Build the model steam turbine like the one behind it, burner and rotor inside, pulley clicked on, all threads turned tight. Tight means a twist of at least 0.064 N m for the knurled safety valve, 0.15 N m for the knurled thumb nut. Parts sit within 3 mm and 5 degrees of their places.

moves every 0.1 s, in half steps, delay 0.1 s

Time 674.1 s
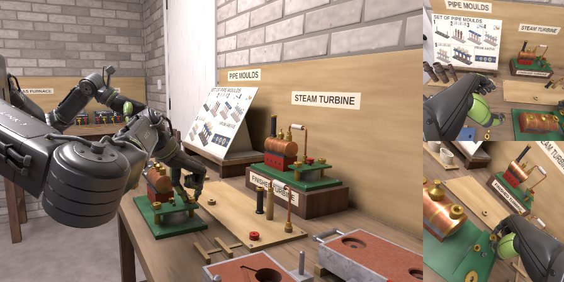C511 R484572435501600502582498557000t514543621i515571624m506545563r490543556l478542551e459533343 L444538501545577454429499430062t515492624i521415625m504414626r487414622l472412609e346542535

R504494496500508500500
R504492496500508500500
hold
hold
R504492496498506498500
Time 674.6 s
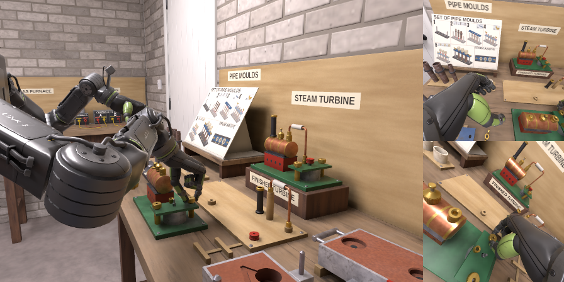C511 R484572435500600502585499553000t514543621i515571624m506545563r490543556l478542551e459534344 L444538501545577454429499430062t515492624i521415625m504414626r487414622l472412609e346542535

hold
R504492496500504500500
R505492495500504500500t512542465i515439458
R505492495500506500500
hold
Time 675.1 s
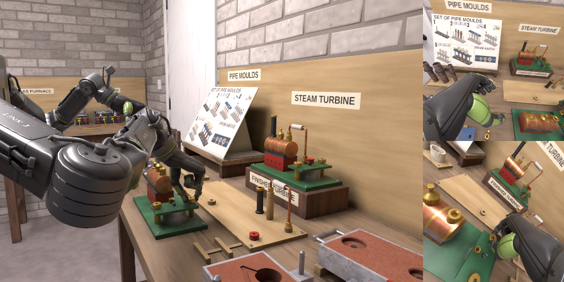C511 R484572435501600501586499551000t515543621i515571624m506545563r490543556l478542551e460534344 L444538501545577454429499430062t515492624i521415625m504414626r487414622l472412609e346542535

R504492496500504500500
R504492496500506500500
hold
R504492496500504498500
R504492496500504498500
